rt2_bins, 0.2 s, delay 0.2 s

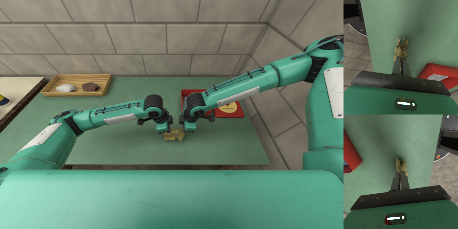R 418 -65 120, 0 14 -99, -100 -3 -1, 4. L 415 17 121, 1 -26 -97, 100 3 0, 4. Base. Head 0 54. Camera 128 0 666, 58 0 -81, 0 -100 0

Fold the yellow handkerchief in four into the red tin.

0 129 127 141 128 128 125 242 129 128 140 128 128 127 242 128 128 128 128 128
